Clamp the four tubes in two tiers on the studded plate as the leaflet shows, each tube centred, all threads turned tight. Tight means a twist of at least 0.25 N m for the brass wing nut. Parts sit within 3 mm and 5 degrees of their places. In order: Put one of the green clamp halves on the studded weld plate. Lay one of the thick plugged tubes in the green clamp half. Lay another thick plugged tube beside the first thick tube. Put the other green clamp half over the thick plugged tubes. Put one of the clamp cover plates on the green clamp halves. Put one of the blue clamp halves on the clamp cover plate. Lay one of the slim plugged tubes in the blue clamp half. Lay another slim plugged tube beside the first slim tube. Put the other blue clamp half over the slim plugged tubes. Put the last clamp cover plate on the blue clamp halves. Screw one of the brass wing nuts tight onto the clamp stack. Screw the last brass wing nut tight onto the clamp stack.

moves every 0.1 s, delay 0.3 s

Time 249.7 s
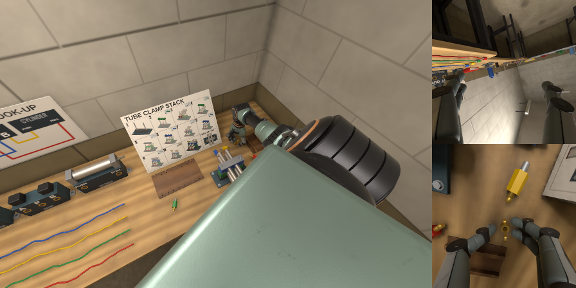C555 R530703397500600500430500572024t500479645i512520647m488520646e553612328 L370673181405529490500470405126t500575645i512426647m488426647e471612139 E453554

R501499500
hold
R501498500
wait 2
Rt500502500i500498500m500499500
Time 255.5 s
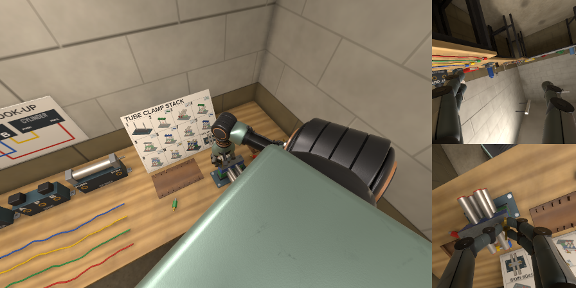C555 R509671347500600499401500488004t500489645i512511647m488511646e576616306 L370673182405529490500470405126t500575645i512426647m488426647e470612139 E453554

hold
hold
hold
R500502500
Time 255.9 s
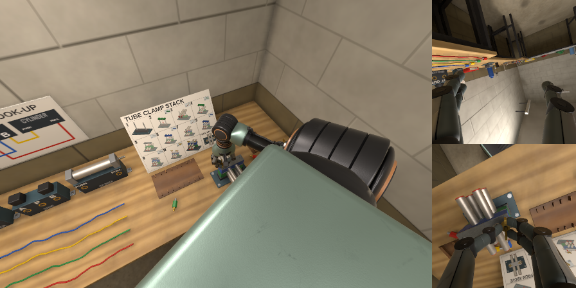C555 R509672347500600500401500488004t500489645i512511647m488511646e577616306 L370673182405529490500470405126t500575645i512426647m488426647e470612139 E453554

R500504500500504500500
R500503499500523500500
R500501499501545500500
R500501499500557500500
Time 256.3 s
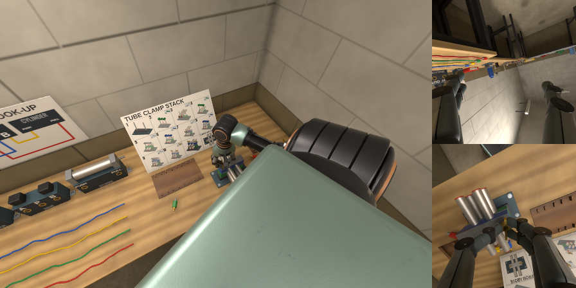C555 R509673347500600500401500488004t500489645i512511647m488511646e577616305 L370674182405529490500470405126t500575645i512426647m488426647e470612139 E453554

R500501499500560500500
R500501499500561500500
R499501499500560500500
R499501500500559500500
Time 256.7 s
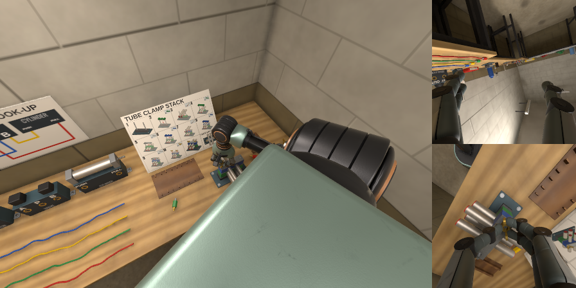C555 R509673347500600501412500547004t500489645i512510646m488511646e576617305 L370674182405529490500470405126t500575645i512426647m488426647e470612139 E453554

R499501500500556500500
R500501500500537500500
R500501500499516500500
hold
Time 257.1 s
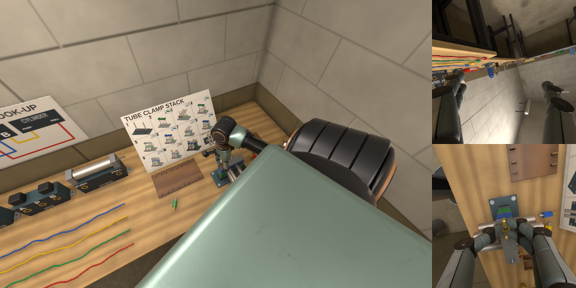C555 R509674347500600501475499597004t500489645i512510646m488511646e575618304 L370674182405529490500470405126t500575645i512426647m488426647e470612139 E453554

hold
R501500502t500509496i500493497m500492497
R501499504t500503499i500498499m500497499
R499498505t500499500i500501500m500501500
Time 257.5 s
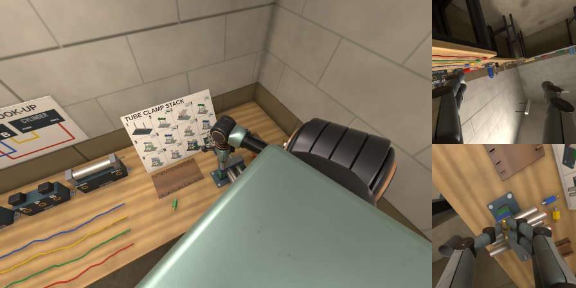C555 R508674347501600500499500600004t500489645i512510646m488511646e575618304 L370674182405529490500470405126t500575645i512426647m488426647e470612139 E453554

R497497506t500499500i500503500m500503500
R494498508t500499499i500505500m500504500
R490498509501499500500t500499499i500505500m500505500
R488499514501495500500t500491498i500512500m500512500
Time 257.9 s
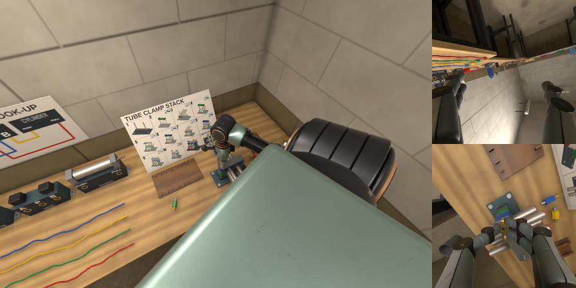C555 R508673348501600500499501600008t500485646i512510646m488511646e575618305 L370674182405529490500470405126t500575645i512426647m488426647e471612140 E453554

R488499518500490500500t500490498i500512500m500511500
R494499521500486500500t500492498i500510501
R501499520501486500500t500497498
R511499515501486500500
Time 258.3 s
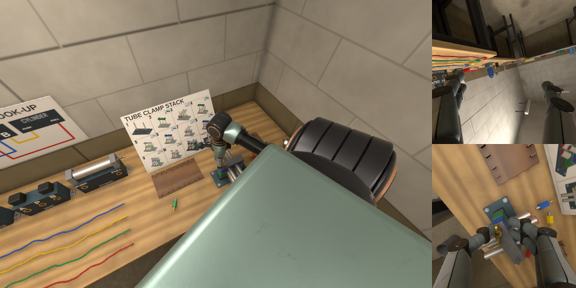C555 R505673351501600500494500600026t500475646i512518646m488519646e570620306 L370674182405529490500470405126t500575645i512426647m488426647e470612139 E453554

R517500508500486500500t500504499i500501500
R522500498500485499500t500505500
R520500489500485500500t500504501
R513501481500485500500t500502501
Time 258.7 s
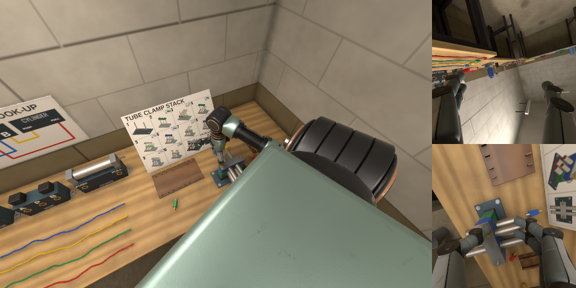C555 R506672358500600500476500597039t500469644i512525647m488525646e569619310 L370674182405529490500470405126t500575645i512426647m488426647e472612139 E453554

R502501477500486500500
R490500478500486500500t500496502
R481499482500486500500t500495502
R476499492500486500500t500495502
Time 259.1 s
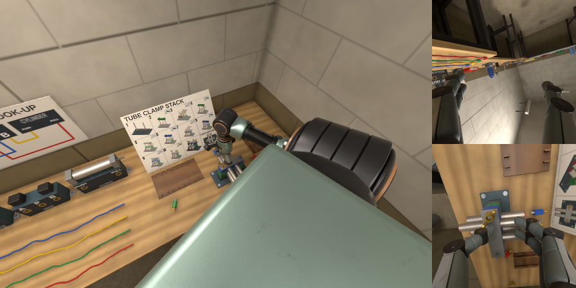C555 R510673353500600500458500591031t500477644i512525647m488525646e575615309 L369673181405529490500470405126t500575645i512426647m488426647e470612139 E453554

R475499500500486500500t500497501
R481500510500486500500
R489500516500486500500
R499500519500486500500t500504499
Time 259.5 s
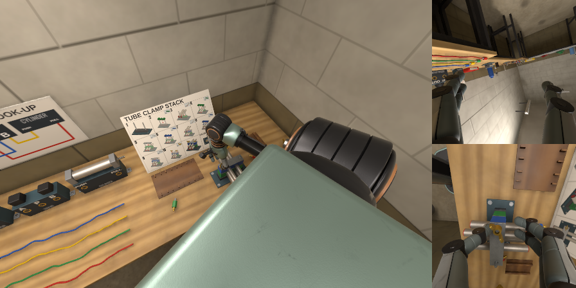C555 R503673349500600500442500581038t500470646i512525647m488525646e569621304 L369673182405529490500470405126t500575645i512426647m488426647e470612139 E453554

R508499517500486500500t500506499
R518500511501485500500t500506499
R522500502501485500500t500504499
R521501491500486500500
